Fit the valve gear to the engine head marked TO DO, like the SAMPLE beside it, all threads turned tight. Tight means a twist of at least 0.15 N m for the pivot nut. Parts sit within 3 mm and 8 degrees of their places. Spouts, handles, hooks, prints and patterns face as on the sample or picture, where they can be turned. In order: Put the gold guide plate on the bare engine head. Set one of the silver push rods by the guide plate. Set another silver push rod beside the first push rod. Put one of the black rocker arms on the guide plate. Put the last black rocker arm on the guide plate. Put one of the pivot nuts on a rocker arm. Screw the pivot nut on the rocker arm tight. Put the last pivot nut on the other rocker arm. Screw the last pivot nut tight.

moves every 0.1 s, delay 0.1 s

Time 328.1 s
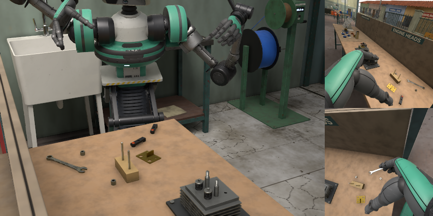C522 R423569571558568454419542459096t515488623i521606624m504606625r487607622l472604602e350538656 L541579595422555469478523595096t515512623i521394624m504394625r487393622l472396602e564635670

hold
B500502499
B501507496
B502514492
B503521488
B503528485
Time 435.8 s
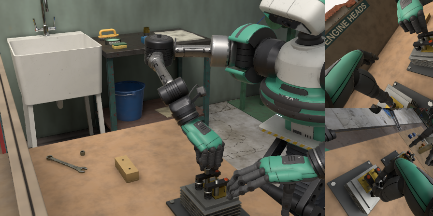C522 R524636467500600501564501423003t515532624i516557625m506544572r490540564l479539557e492579565 L543624414466594505591535478096t515512623i521394624m504394625r487393622l472396602e641639428

R499499500499545500500m500500497r500500497e504473516
R499499500499543500500t501509498m500500497r500500497l500500498
R499499501499542500500m500500497r500500497l500500498e502492503
R499499501500544500500m500500497r500500497l500500498
R499499501500547500500
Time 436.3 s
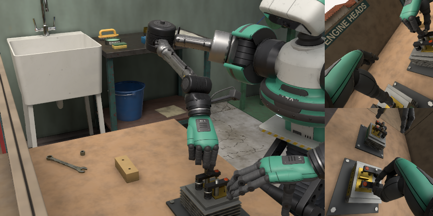C522 R524637467501600501493501400003t515533624i516557625m506544567r490540559l479539554e493571569 L543624414466594505591535478096t515512623i521394624m504394625r487393622l472396602e641639428

R499499501500549501500t502509497m500500497r500501498l500501498
R500499501500553501500e503493460
R500499501500557501500
R500499502500559501500m500501498r499501499l500501499e510495444
R500500502501559500500
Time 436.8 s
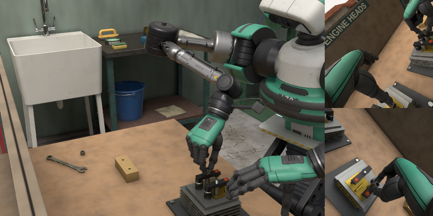C522 R523637467501600499416500446004t515532624i516557625m507545564r490541557l479541552e495569549 L543624414466594505591535478096t515512623i521394624m504394625r487393622l472396602e641639428

R501499502501559500500e518497446
R502499502501558500500r500501499l500501499e526480450
R502499502501558501500e531469455
R502499502501555500500t500506498i501492497e527479464
R502499501500543500500t500502500i500498500l500499501
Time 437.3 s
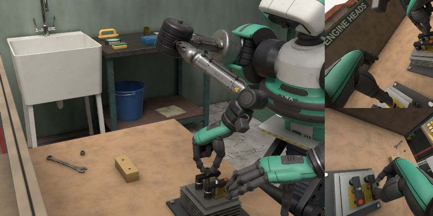C522 R523637468500600500410500543004t516532624i516557625m507545563r490542556l478542551e506562526 L543624414466594505591535478096t515512623i521394624m504394625r487393622l472396602e641639428

R502499501500528500500t500499500i500501500r500499501e509499487
R501499501500514500500t500498500i500501500
Rt500497500i500501499
Rt500497500i500502499
Rt500496500i499507499m500500502r500500502l501500501
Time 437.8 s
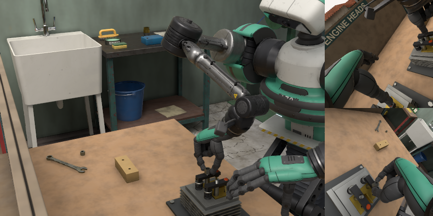C522 R524636468500600500424500565009t515529624i516560625m507545563r490541557l478541552e509562522 L543624414466594505591535478096t515512623i521394624m504394625r487393622l472396602e641638428

Rt500498500i499508500m500498506r500499504
R500500500500497500500i499505500m500499504l501499505
R500500500500491500500i500501501m500499506r500500506l500499504
R499499500500480500500t500500501m500500505r500500504
R499499500500463500500m500500505r500501503l500500502e494487517
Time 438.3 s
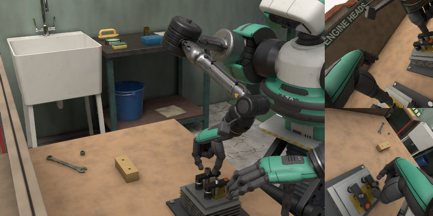C522 R523636468500600500416500554013t515527624i515567626m507543571r490540564l478540556e508561524 L543624414466594505591535478096t515512623i521394624m504394625r487393622l472396602e641639428

R499499500500450500500r500500502
R500499500500444500500m499500502l500500502
R500499499500444500500e483491541
R500500499500443500500m500500501
R500499499500443500500e484497551
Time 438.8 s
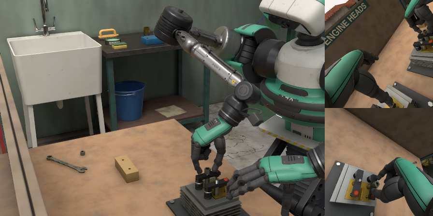C522 R523636467500600501407501464013t515527625i515567626m506543574r490540566l478540559e501556541 L543624414466594505591535478096t515512623i521394624m504394625r487393622l472396602e641639428

R500500500500443500500l501499501
R500500500500444500500e488507551
R500500500500445499500
R500499500499447499500e498502534
R500499500499453499500
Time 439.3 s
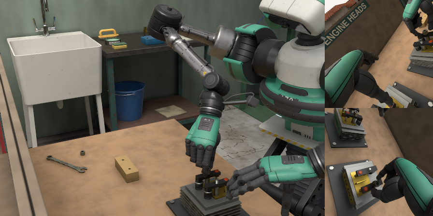C522 R524637467500600502478501402013t515527625i515567626m507543574r490540566l479539560e497558564 L543624414466594505591535478096t515512623i521394624m504394625r487393622l472396602e641639428

R499499499499460499500
R499499498499463499500e492525507
R500500499499462499500e487543505 Le500500501
R500500500500460500500e488551498
R499500501500457500500
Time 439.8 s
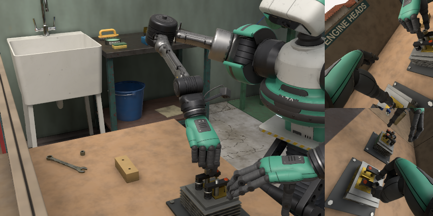C522 R524636467500600500545500411013t515527625i515567626m507543574r490540566l479539560e493571567 L543624414466594505591535478096t515512623i521394624m504394625r487393622l472396602e641639428

R500501500500451500500
R501501500500446500500
R502500500500443500500
R501500500500443500500t500505500i500495500e507510450
R501500500500443500500t500506500i500494500
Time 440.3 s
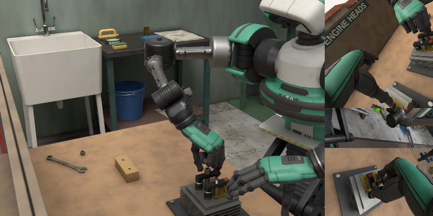C522 R524636467501600500598499482012t515528625i515566626m507543574r490540566l479539560e493583550 L543624414466594505591535478096t515512623i521394624m504394625r487393622l472396602e641639428

R501500501500446501500t500506500i501493500e513500452
R501500501500457501500t500501500i501493500
R500499500501473501500i501493499
R500499500501495501500i501493499
R500500501500515501500t500506498i500495498
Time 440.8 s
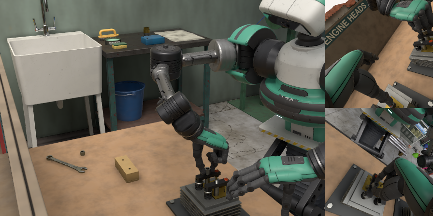C522 R524636467501600500591499542005t515530625i516558626m506543574r490540566l479539560e497584535 L543624414466594505591535478096t515512623i521394624m504394625r487393622l472396602e640639428

R499500500500536501500t500512497i501491497m500500498r500500498l500500498e489497531
R498500500500550501500t502517495i502488495m500500497r500500497
R499500500500557500500i502487495m500500497r500500497l501500497e488494550
R499500500500558500500t503514496m500500497r500500497
R499499500499558500500m500500497r500500497l501501497e495487548
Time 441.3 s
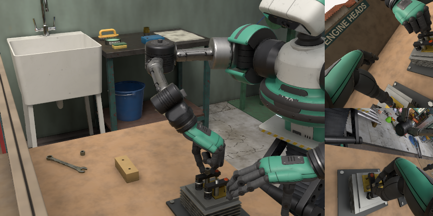C522 R524636467500600501592500461003t514533624i516557626m507544571r490540562l479539556e492582555 L543624414466594505591535478096t515512623i521394624m504394625r487393622l472396602e641639428

R499500500499556500500m500500497r500500497
R499499500499550500500e502475531
R500499501499545500500m500500497r500501497l500500498
R500499501499542500500e506469511
R500500501500541500500e504482505 Le501500500
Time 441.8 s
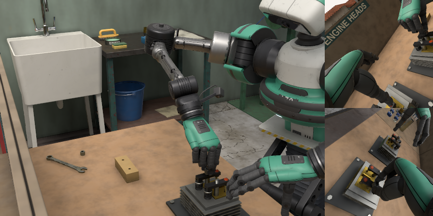C522 R524637467501600500531500405003t514533624i516557626m507544566r491541558l479540553e493570569 L543624414466594505591535478096t515512623i521394624m504394625r487393622l472396602e640639428

R500500501500540500500m500500497r499501498l500501498e501494499 Le501500500
R500500501500542501500
R500499501500546501500
R501499501500550501500m500501499r500502499l500501499
R501500501500554501500e504493457
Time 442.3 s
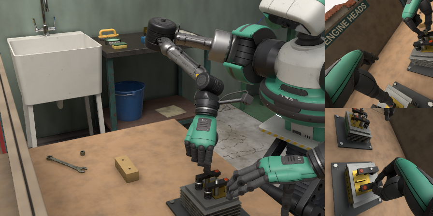C522 R523637467501600501456501410003t515533624i516557626m507544563r490542556l478541551e494568563 L543624414466594505591535478096t515512623i521394624m504394625r487393622l472396602e641639428

R501500501500556501500
R501499501500557501500e512492445
R501500501500558501500
R501500501501558501500e517502448
R501500501501557501500e522495452
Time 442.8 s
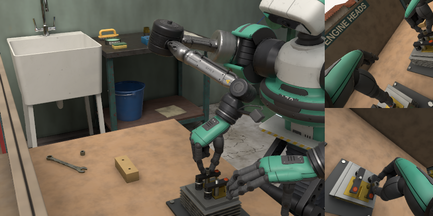C522 R523637467501600500401501487003t515533624i516557626m507545563r490543556l478542550e499567537 L543624414466594505591535478096t515512623i521394624m504394625r487393622l472396602e641639428

R501500501501557501500e528480457
R501499500501553501500t502508498i502491497e525484466
R501499500501542501500t500501500i500499500
R501500500500527500500t500499500i500501500e509499486
R500499500500513500500t500498500i499501500
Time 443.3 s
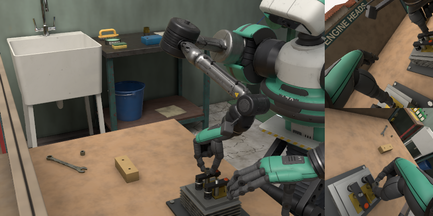C522 R523637468500600500421500562005t514532625i516559626m507545563r490543556l478542550e508562523 L543624414466594505591535478096t515512623i521394624m504394625r487393622l472396602e641639428

Rt500498500i499501500
Rt501498500i500502500
Rt500494500i499508499m500499503r500498502l500499502
Rt500496500i499508499m500498504r500499504l500499503
Rt500498500i499505500m500497505r500497504l501498506
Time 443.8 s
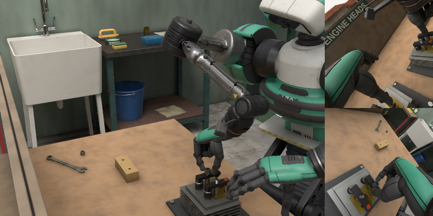C522 R523637468500600500423500564013t515527625i515566625m507544566r490542558l478541552e509562522 L543624414466594505591535478096t515512623i521394624m504394625r487393622l472396602e641639428

Ri500501500m499500506r500499506l500500504
R500500501500497500500m499501505r500499503l500500502
R500500500500490500500r500500502l500500502
R500500500500478500500m500500502r500500502
R500499500500462500500m500500502
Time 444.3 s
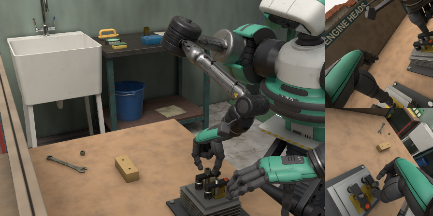C522 R523637467500600500415500552014t515527625i515567625m506543572r490540563l478540557e508561524 L543624414466594505591535478096t515512623i521394624m504394625r487393622l472396602e641639428

R499499500500449500500m500500502r500500502l500500501e488487528
R499499500500443500500r500500502
R500500500500442500500l501500501e484488543
R500500499500442500500
R500499499499443500500e483501552
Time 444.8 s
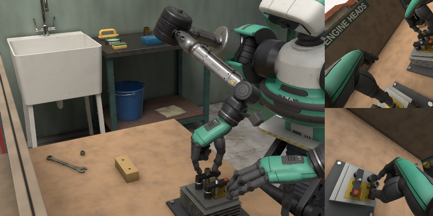C522 R523637467500600501408501461014t515527625i515567625m506543574r490540566l479540559e501556542 L543624414466594505591535478096t515512623i521394624m504394625r487393622l472396602e641639428

R500499500499443500500l500499501
R500499500500444500500e489508550
R500500500500447500500
R500500500500451499500e499500530
R500500500500456499500
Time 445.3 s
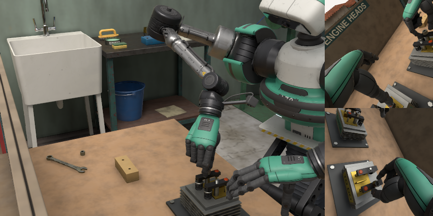C522 R524637467500600501479501402014t515527625i515567625m506543574r490540566l479539560e497558564 L543624414466594505591535478096t515512623i521394624m504394625r487393622l472396602e641639428

R499499499499461499500
R499499498499464499500e493520508
R499499498499463499500e489538505 Le501500500
R500500500500461500500e488550499
R500501501500458500500e491547491
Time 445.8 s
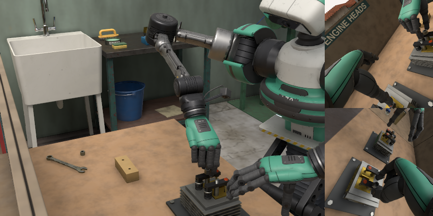C522 R524636467500600500544500410014t515527625i515567625m506543574r490540566l479539560e493571567 L543624414466594505591535478096t515512623i521394624m504394625r487393622l472396602e641639428

R500500501500452500500
R501500500500446500500
R502500500500443500500e503515456
R502500500500442500500t500504500i500497500
R501500500500442500500t500506500i500495500e511504448
